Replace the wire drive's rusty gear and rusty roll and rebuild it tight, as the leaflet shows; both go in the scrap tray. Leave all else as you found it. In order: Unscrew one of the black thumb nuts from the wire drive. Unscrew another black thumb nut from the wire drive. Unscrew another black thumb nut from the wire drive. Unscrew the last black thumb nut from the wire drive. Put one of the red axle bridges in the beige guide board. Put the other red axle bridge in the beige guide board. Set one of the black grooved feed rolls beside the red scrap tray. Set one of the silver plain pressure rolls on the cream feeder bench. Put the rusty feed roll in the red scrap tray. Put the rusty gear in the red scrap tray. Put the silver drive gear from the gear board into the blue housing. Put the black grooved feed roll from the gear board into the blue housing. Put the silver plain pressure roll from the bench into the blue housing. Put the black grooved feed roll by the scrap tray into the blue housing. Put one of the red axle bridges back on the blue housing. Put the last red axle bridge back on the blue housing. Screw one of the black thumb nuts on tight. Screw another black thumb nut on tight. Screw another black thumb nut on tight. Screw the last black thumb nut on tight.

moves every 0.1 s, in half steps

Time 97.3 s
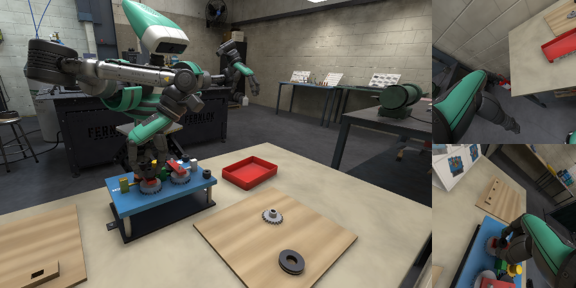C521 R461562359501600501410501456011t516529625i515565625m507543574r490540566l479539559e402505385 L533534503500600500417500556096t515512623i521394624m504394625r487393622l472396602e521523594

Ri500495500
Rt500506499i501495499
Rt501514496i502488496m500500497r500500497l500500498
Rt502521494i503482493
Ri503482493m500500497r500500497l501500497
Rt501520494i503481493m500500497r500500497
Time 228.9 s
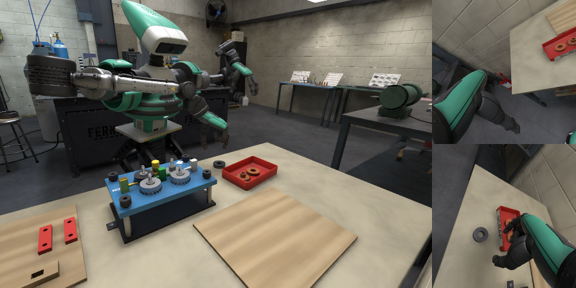C521 R502573425499600500598501521036t515511624i515582625m506543574r490541566l479539560e401512383 L532534506500600500416500554096t515512623i521394624m504394625r487393622l472396602e518523596

R530566567500514498500
R521564548500510498500e559506503
R511552525e539508504
R503538506
R500520498500502500500
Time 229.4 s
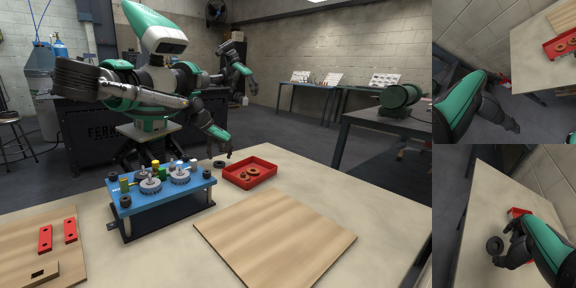C521 R506587434500600499599500515036t515511624i515582625m506543574r490541566l479539560e414514384 L533534506500600500416500554096t515512623i521394624m504394625r487393622l472396602e518523596

hold
R500500500
hold
R498502500
R498516500
R498530500
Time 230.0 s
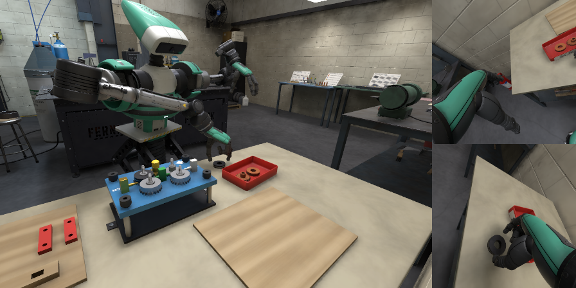C521 R505589434500600499599501514036t515511624i515582625m506543574r490541566l479539560e415515384 L532534506500600500416500554096t515512623i521394624m504394625r487393622l472396602e518523596

R498530498
R498522498
R500510500500500498500
R500504500
R500500500
hold
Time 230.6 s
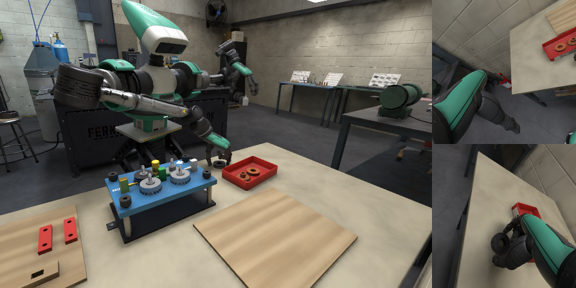C521 R505593433500600499599500514036t515511624i515582625m506543574r490541566l479539560e415518384 L532534506500600500416500554096t515512623i521394624m504394625r487393622l472396602e518523596

Rt500503500i500497500
Rt500505500i500495500
hold
Rt500504500i500495500
Rt500504500i500495500
Ri501500500
Ri500496499r500500499
Rt500510498i501489498m500500497r500500497l500501498
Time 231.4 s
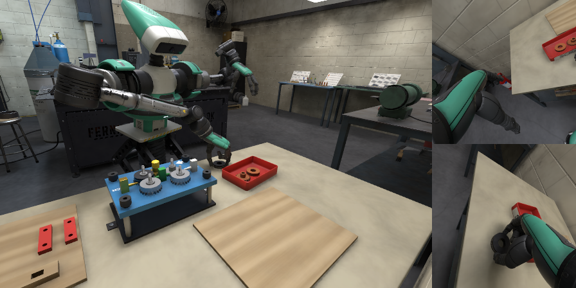C521 R505593433500600499599500514029t515517625i515577625m506543574r490541566l479539560e415518384 L532534506500600500416500554096t515512623i521394624m504394625r487393622l472396602e518523596

Rt501516497i502482497l501500497
Rt501517497m500500497r500500497l501501497
R500500500t501518497i502482497m500500497r500500497l501501497
Rm500500497r500500497
Rm500500497r500500497l500500498
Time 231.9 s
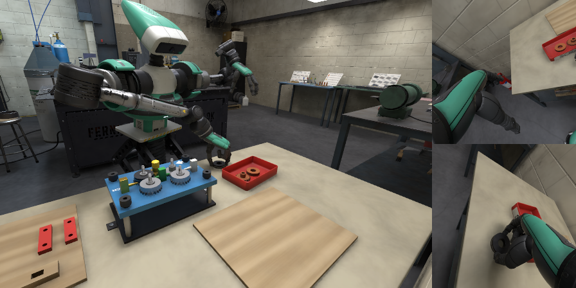C521 R505593433500600499599500514027t515517624i515576625m506543569r490541561l479540555e415518384 L532534506500600500416500554096t515512623i521394624m504394625r487393622l472396602e518523596

Rm500500497r500500497l500500498
hold
Rm500500497r500501497l500501498
R500496500
R500486500
R500472500t502518497m500501498r499501499l500501499
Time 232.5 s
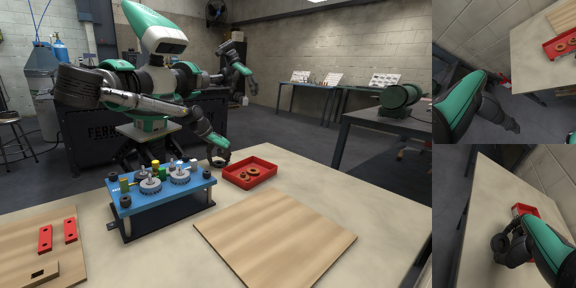C521 R505592433500600499599500514027t515517624i515576625m506544565r490541557l478541552e415517384 L533534506500600500416500554096t515512623i521394624m504394625r487393622l472396602e518523596

R500462500
R500458500e494480503
R500466500e492480501
hold
R500496500
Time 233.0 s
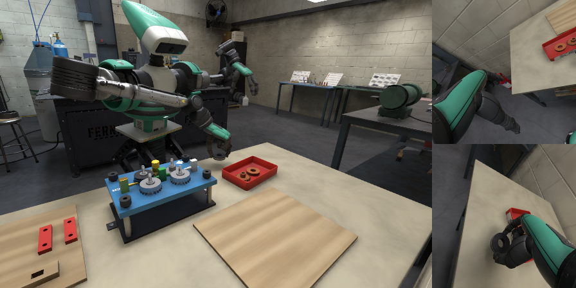C521 R505584433500600499599500514028t516518624i515576625m506545563r490542556l478542551e413513384 L532534506500600500416500554096t515512623i521394624m504394625r487393622l472396602e518523596

hold
hold
R498480498502498500500
R495460492502494500500
R483448472500488500500
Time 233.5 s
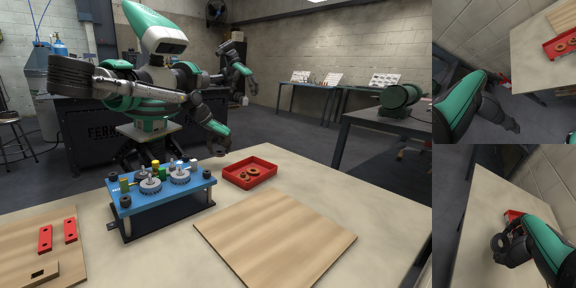C521 R505579432501600500598499517028t516518624i515576625m506545563r490542556l478542551e411512384 L533534506500600500416500554096t515512623i521394624m504394625r487393622l472396602e518523596

R466446451500484502500
R457442438500480502500
R456438432500478500500
R454438429500476500500
R452442427500476502500
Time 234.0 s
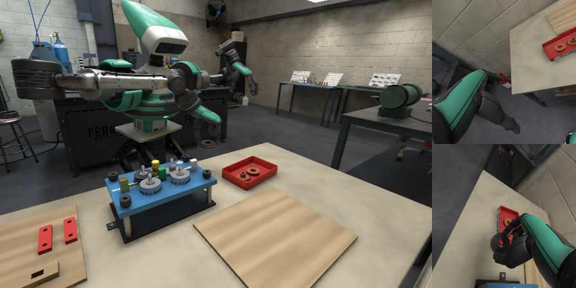C521 R493564415501600500593499536028t516518625i515576625m506545563r490542556l478542551e392515384 L532534506500600500416500554096t515512623i521394624m504394625r487393622l472396602e518523596

R449454423500476502500e443512510
R447466419500476502500
R442480414500476502500t500518496r500501499
R442494412500478502500
R444502414500478502500
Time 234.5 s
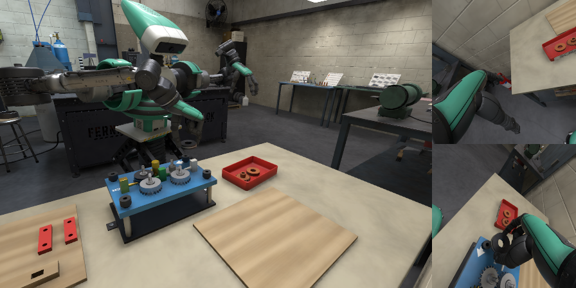C521 R478558393501600500584499554027t516518624i515576625m506545563r490543556l478542551e379519387 L532534506500600500416500554096t515512623i521394624m504394625r487393622l472396602e518522596

R446504417500478502500
R456504432500482502500
R469504453500488500500
R483502476
R493500493498498502500
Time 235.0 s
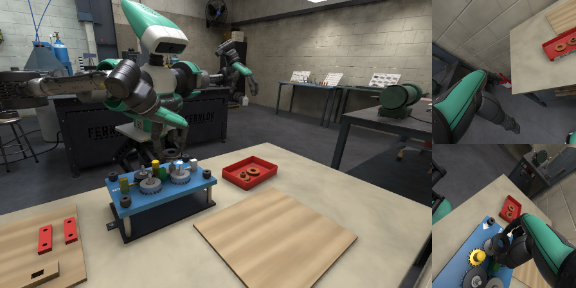C521 R470559380501600501577499564027t516518624i515576625m506545563r490543556l478542551e375522388 L532534506500600500416500554096t515512623i521394624m504394625r487393622l472396602e518522596

hold
hold
hold
hold
R500512500
R500526502
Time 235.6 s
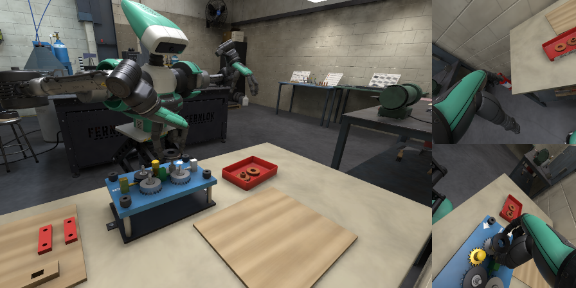C521 R470560380500600500577500564027t516518624i515576625m506545563r490543556l478542551e375521388 L532534506500600500416500554096t515512623i521394624m504394625r487393622l472396602e518522596

R500532502
R500530500
R500522500
R500514500
hold
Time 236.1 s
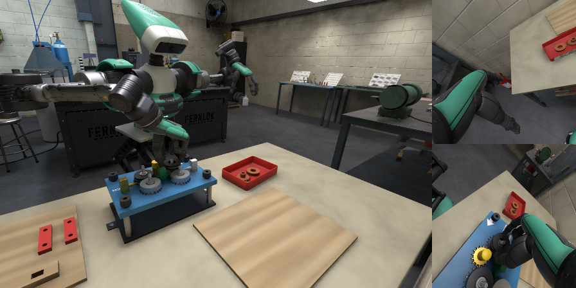C521 R470567380500600500577500564027t516518624i515576625m506545563r490543556l478542551e375523388 L532534506500600500416500554096t515512623i521394624m504394625r487393622l472396602e518522596

hold
hold
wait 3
R500498502
hold
hold
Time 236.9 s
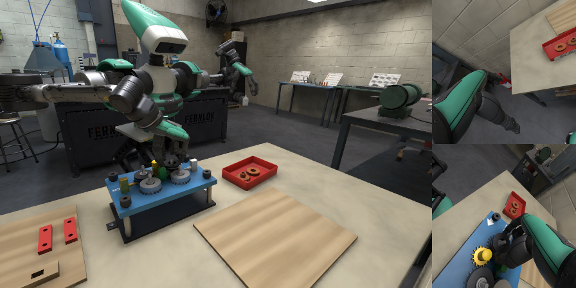C521 R470567380500600500577500564027t516518624i515576625m506545563r490543556l478542551e375523388 L532534506500600500416500554096t515512623i521394624m504394625r487393622l472396602e518522596

R498506500
R498512500
R500514500
R500510500
hold
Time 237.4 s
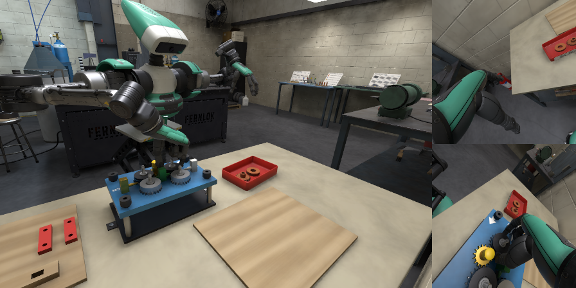C521 R470570380500600500577500564027t515518624i515576625m506545563r490543556l478542551e375523388 L532534506500600500416500554096t515512623i521394624m504394625r487393622l472396602e518522596

R500500502
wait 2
Rt500513498i501486498
Rt500504500i500495500
R500498500t500499500i500501500
R500496500t500499500
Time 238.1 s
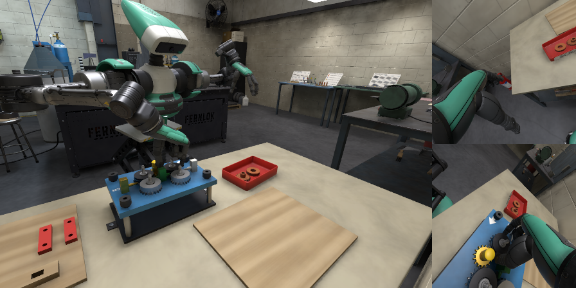C521 R470570380500600500577500564029t515516625i515577626m506545563r490543556l478542551e375523388 L532534506500600500416500554096t515512623i521394624m504394625r487393622l472396602e518522596

Rt500499500i500502500
R500494500t500498500i500502500
R500486500t500494500i500506500m500500502r500499501l500499501
R498478500500504500500t500490500i500510500m500499506r500499502l500500503
R496460498500516500500t500486500i500514500m500498507r500498506l500499504
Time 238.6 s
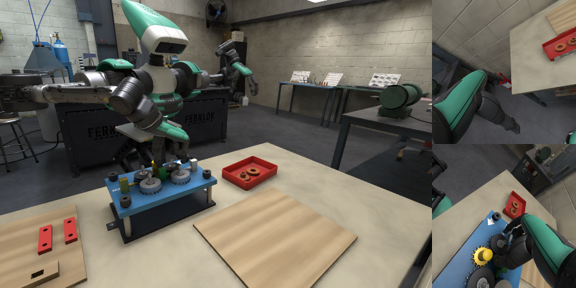C521 R470567380500600500578500563039t515510625i515584626m506544565r490542557l478541552e375523388 L532534506500600500416500554096t515512623i521394624m504394625r487393622l472396602e518522596

R491448495500530500500t500484500i500516500m500499507r500499504l501497504
R472456481500540500500i500511500m500500505r500497504l501498505
R448476466500546500500r500498503
R426488450500554500500m500501502r500499503e432540540 Le498500500
R415492439500560500500l500500502e435548548
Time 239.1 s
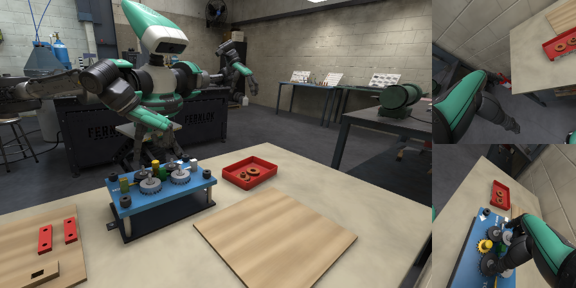C521 R462559375500600500594500535062t515494625i515600626m506543573r490539563l478539558e363527394 L533534506500600500416500554096t515512623i521394624m504394625r487393622l472396602e518522596

R410494436500564500500 Le502506498
R410494438500564500500r500501501
R408502438500564500500r500501501
R410508438500564502500r500501501l501500500
R415526439500564502500e465522546
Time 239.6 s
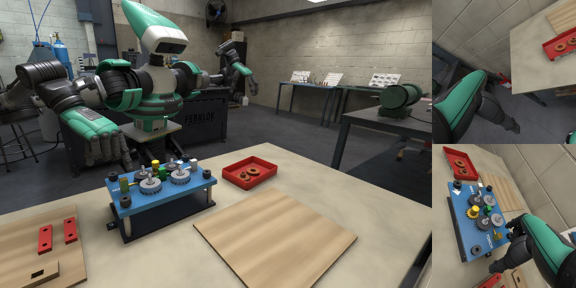C521 R435558357501600501596499471063t515494625i515600626m506544574r490540565l478539560e348537408 L532534506500600500416500554096t515512623i521394624m504394625r487393622l472396602e518523596

R421546444500564502500e467524548
R432568453498564502500e469518548
R445580462498562502500e474508541
R460586470498554502500e483508530
R471578479498540500500
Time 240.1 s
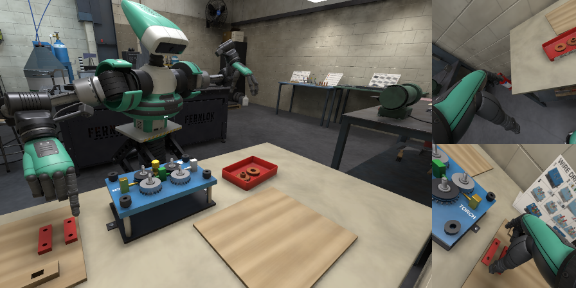C521 R418576345500600501565501424063t515494625i515600626m506544574r490540566l479539560e341542419 L532534506500600500416500554096t515512623i521394624m504394625r487393622l472396602e518523596

R485562490498522500500
R496542496
R502520500
hold
hold
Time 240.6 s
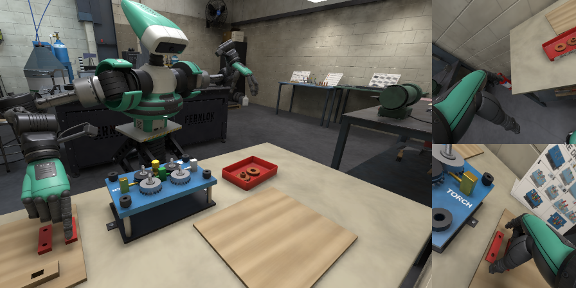C521 R416586344500600500557500418063t515494625i515600626m506544574r490540566l479539560e340542420 L532534506500600500416500554096t515512623i521394624m504394625r487393622l472396602e518523596

hold
R498514502
R498528502
R498530500
R500520500
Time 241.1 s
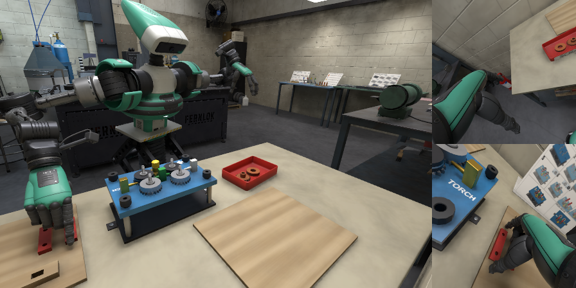C521 R416590344500600500558500418063t515494625i515600626m506544574r490540566l479539560e340541421 L532534506500600500416500554096t515512623i521394624m504394625r487393622l472396602e518523596

R500510500e502506500
Re502506500
R500500500
hold
Rt500502500
Rt500504500i500498500
Rt500504500
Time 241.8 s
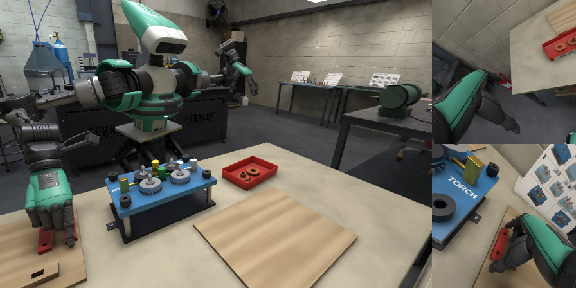C521 R416592344500600500558500418060t515496625i515599626m506544574r490540566l479539560e340542421 L532534506500600500416500554096t515512623i521394624m504394625r487393622l472396602e518523596

Rt500504500i500498500
Rt500504500i500497500
Rt500504500i500497500
Rt500504500i500497500
Rt500499500i500497500
Rt500504501i501496501l500500499
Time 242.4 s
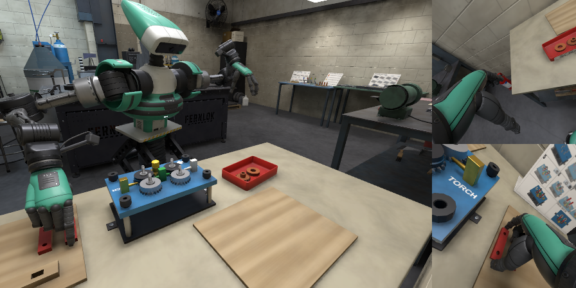C521 R416592344500600500558500418053t515502625i515595626m506544574r490540566l479539560e340542421 L532534506500600500416500554096t515512623i521394624m504394625r487393622l472396602e518523596

Rt500512500i501489501m500500497r500500497l500500497
Rt501519500i501484501
Rm500500497r500500497l501500497
Rt500518500i500483501m500500497r500500497l501501498
Rm500500497l501501498
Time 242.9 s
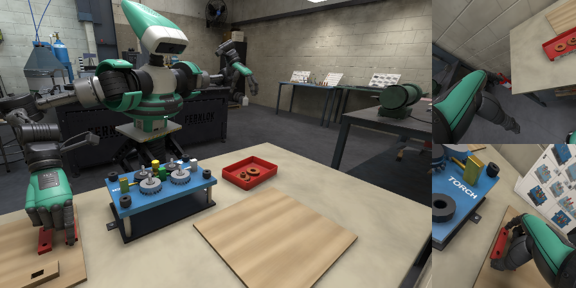C521 R416592344500600500558500418050t515503625i515593626m506544570r490540561l479540556e340542421 L532534506500600500416500554096t515512623i521394624m504394625r487393622l472396602e518523596

Rm500500497r500500497l500500498
Rt501517500m500500497l500500498
R500496500m500500497r500501497l500500498
R500492500
R500478500m500500497r500501498l500501498
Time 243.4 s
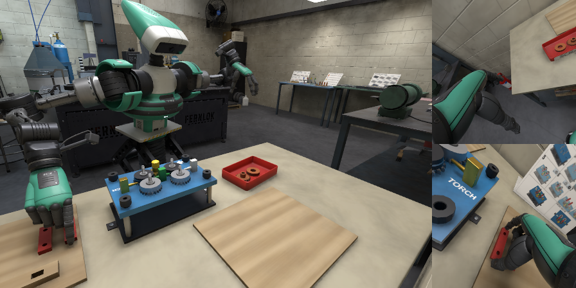C521 R416591344500600500558500418050t515504625i515593626m506544566r490541558l479540553e340542421 L532534506500600500416500554096t515512623i521394624m504394625r487393622l472396602e518523596

R500466500
R500460502
R500464502m500501499r499501499l500501499e504500496
R500478500e506506495
Re500502500
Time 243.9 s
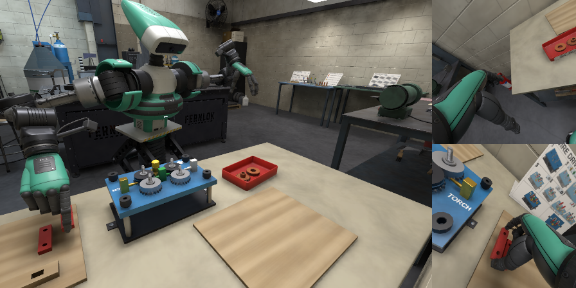C521 R416583344500600500558500418051t515504625i515593626m506545563r490542556l478542551e340542420 L532534506500600500416500554096t515512623i521394624m504394625r487393622l472396602e518523596

Rr500502499
hold
R500494500
R504478504
R513460507
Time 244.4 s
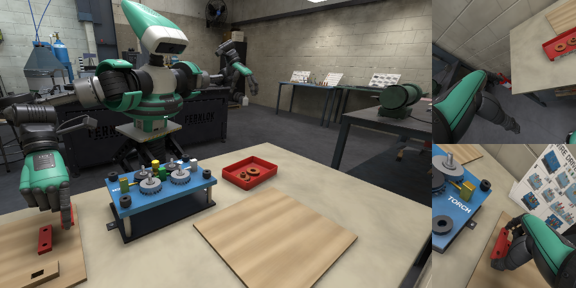C521 R417580344500600500558500418051t515504625i515593626m506545563r490543555l478542551e340541420 L532534506500600500416500554096t515512623i521394624m504394625r487393622l472396602e518523596

R528438515500500502500e512496479
R541422522
R554418530
R565426537
R575446542
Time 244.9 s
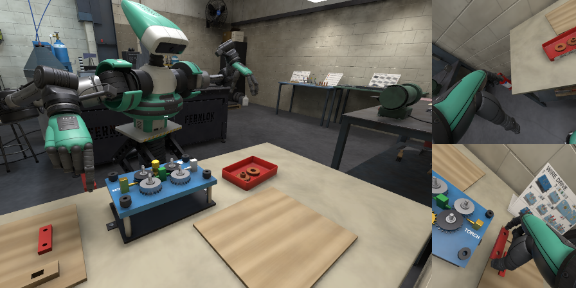C521 R431561352499600500558500418051t515504625i515593626m506545563r490543555l478542551e345538412 L532534506500600500416500554096t515512623i521394624m504394625r487393622l472396602e518523596

R584466547
R588484550e545474449
R592496552e549476448
R592504552
R592504552
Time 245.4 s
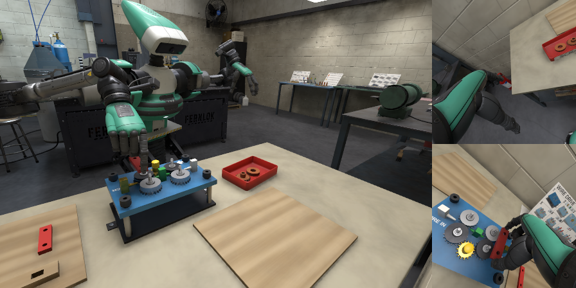C521 R455558365499600500558501418051t515504625i515593626m506545563r490543555l478542551e357530398 L532534506500600500416500554096t515512623i521394624m504394625r487393622l472396602e518523596

R590504550
R586504549
R569502539
R547500527
R524500515
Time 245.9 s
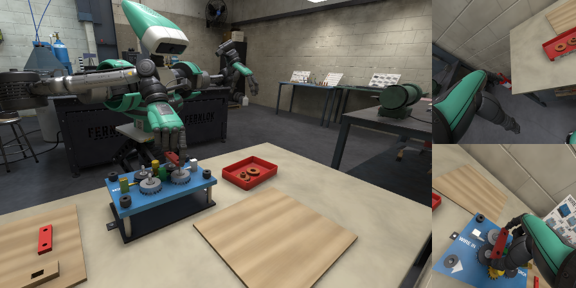C521 R472559375499600500557501418051t515504625i515593626m506545563r490543555l478542551e374522388 L533534506500600500416500554096t515512623i521394624m504394625r487393622l472396602e518523596

hold
hold
hold
R500506500
R500512500
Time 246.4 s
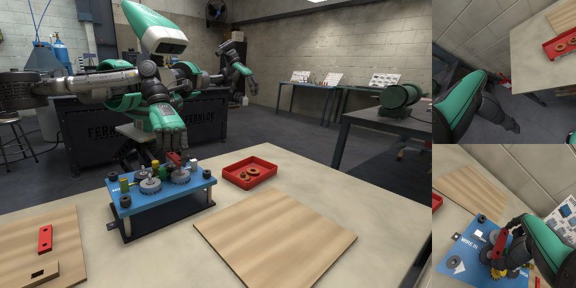C521 R473560375499600500558501418051t515504625i515593626m506545563r490543555l478542551e375522388 L532534506500600500416500554096t515512623i521394624m504394625r487393622l472396602e518523596

R498514500
R498512500500500498500
hold
hold
hold
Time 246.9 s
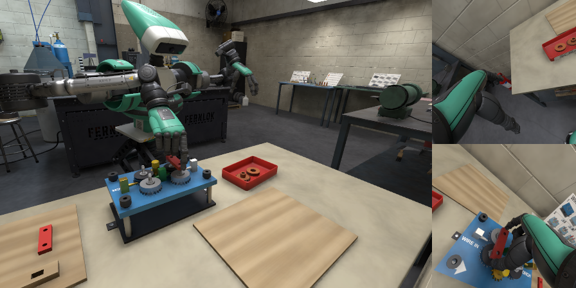C521 R473562375500600500558500418051t515504625i515593626m506545563r490543555l478542551e374523388 L532534506500600500416500554096t515512623i521394624m504394625r487393622l472396602e518523596

R500510500
R500520500t502517500
R500522500
R500516500
R500508500
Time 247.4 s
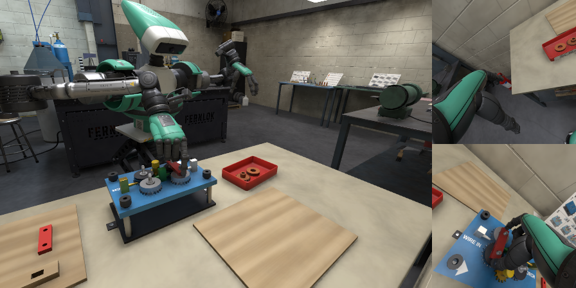C521 R473566375500600500558500418051t516503625i515593626m506545563r490543555l478542551e374524388 L532534506500600500416500554096t515512623i521394624m504394625r487393622l472396602e518523596

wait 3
Rt500509500i500492501
R500500500t500501500i500501500
R500498500t500499500
Rt500498500i500501500
R500496500t500498500i500501500
R500494500t500498500i500502500
R500486500t500497500i500503500
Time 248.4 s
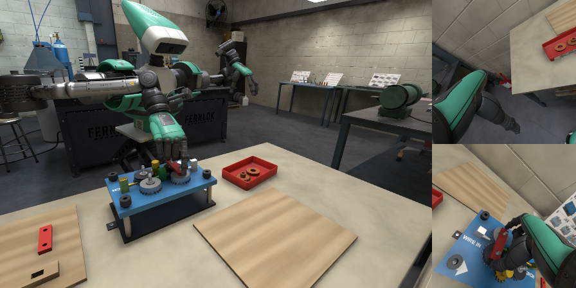C521 R473565375500600500558500418056t516500625i514597626m506545563r490543555l478542551e374524388 L532534506500600500416500554096t515512623i521394624m504394625r487393622l472396602e518523596

R498478500t500494500m500499505r500498504l501498502
R487470493i500502500m500499506l500499503
R472466483t499496500m500500506r500498507l501498506
R444474468m500500506r500500504l500499504
R420486455m500500505r500500502
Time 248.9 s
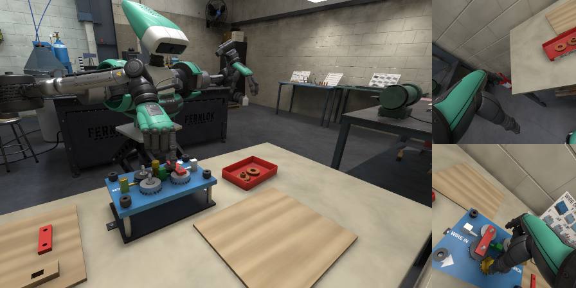C521 R465559370500600500558500418064t515493625i514600626m506544571r490541562l478539557e368525391 L533534506500600500416500554096t515512623i521394624m504394625r487393622l472396602e518523596

R405494446i501501500m500499504r500500502l500500502e425536549 Le498500500
R401496443e432544554
R403496442r500500502
R403498442r500500502l501500501
R403508444l501500501
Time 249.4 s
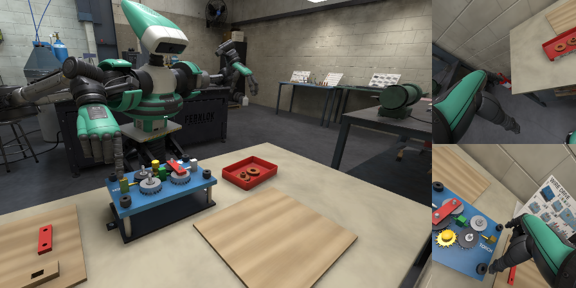C521 R438558355500600500558500418064t515493625i515600625m506543574r490541565l479539559e350534405 L532534506500600500416500554096t515512623i521394624m504394625r487393622l472396602e518523596

R405520444r500499501
R409538446l500500501e467526548
R414552449e475524543
R422566452e480524538
R429572458
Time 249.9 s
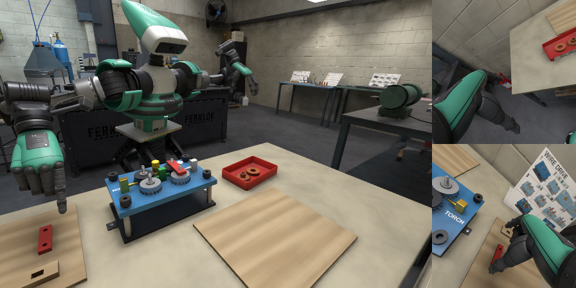C521 R416571342500600501558500418064t515493625i515600625m506543574r490540566l479539560e342541417 L532534506500600500416500554096t515512623i521394624m504394625r487393622l472396602e518523596

R440574465500502500500
R451568473
R472554485e495508513
R491536495e499508506
R500518500e500504502
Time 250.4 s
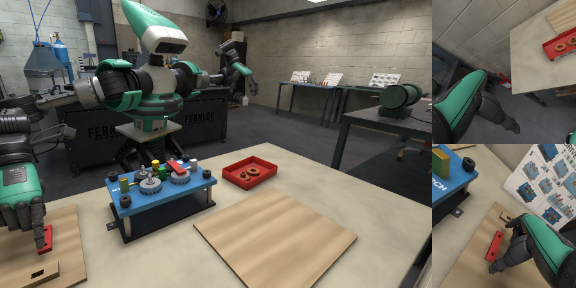C521 R407586337500600501557501418064t515493625i515600625m506543574r490540566l479539560e340543421 L532534506500600500416500554096t515512623i521394624m504394625r487393622l472396602e518523596

Re500504502
hold
hold
R500516500
R500528498
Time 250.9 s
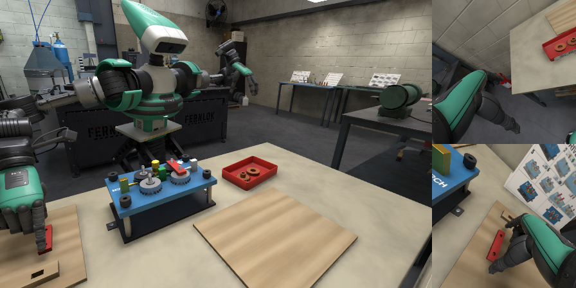C521 R407588337500600501557501418064t515493625i515600625m506543574r490540566l479539560e340543422 L532534506500600500416500554096t515512623i521394624m504394625r487393622l472396602e518523596

R500528498
R500520500
R500510500
R500504500
hold
hold
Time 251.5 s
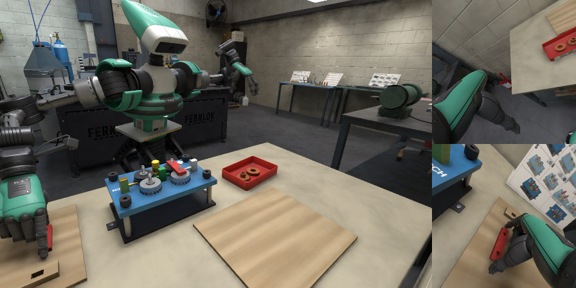C521 R407592337500600501557500418063t515494625i515600626m506543574r490540566l479539560e340543422 L532534506500600500416500554096t515512623i521394624m504394625r487393622l472396602e518523596

Rt500504501i500496501
Rt500501500i500499500
Rt500503500i500498500
Ri500498499
Rt500503500i500496500
Rt500503500i500496500
Ri500495500
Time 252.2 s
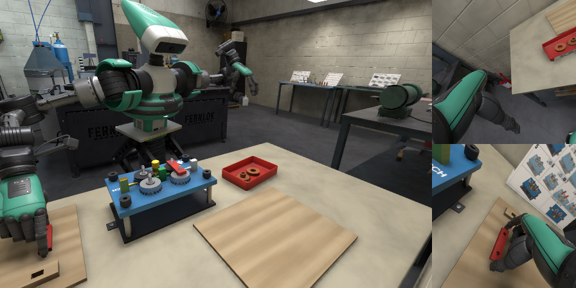C521 R407592337500600501557500418055t515499625i515594626m506543574r490540566l479539560e340543422 L532534506500600500416500554096t515512623i521394624m504394625r487393622l472396602e518523596

Rt500503500
Ri500496500
hold
Rt500509501i500490501m500500498r500501498l500500498
Rt500516501i500483501m500500497r500500497l501500497
